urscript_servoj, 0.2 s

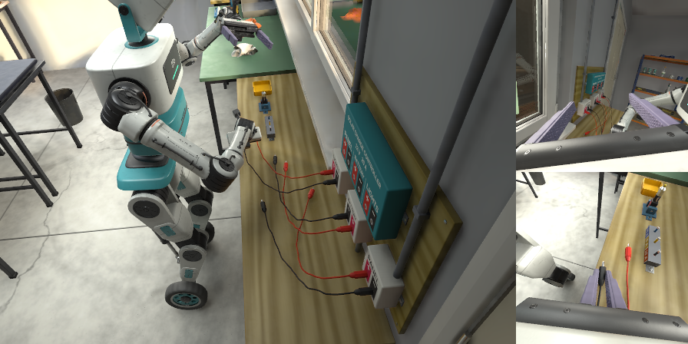R joints 53 18 -91 96 70 -48 -29, 319 128 34, -13 59 -79, 98 22 1, 16. L joints 0 54 23 129 -56 58 -21, 396 177 456, 38 -92 -7, -87 -39 32, 128. Torso joints 388. Base. Camera 448 -1023 948, -5 73 -68, 100 0 -7
servoj([0.9272, 0.3082, -1.5873, 1.6784, 1.2272, -0.8371, -0.5040]) # right
rq_move(223) # right
servoj([0.0076, 0.9387, 0.3952, 2.2431, -0.9814, 1.0104, -0.3641]) # left
rq_move(0) # left
set_torso([0.388])
set_base([0.000, 0.000, 0.0000])

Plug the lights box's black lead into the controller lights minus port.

servoj([0.9740, 0.4219, -1.5491, 1.7838, 1.3047, -0.8825, -0.5399]) # right
rq_move(255) # right
set_base([0.000, 0.000, 0.0002])
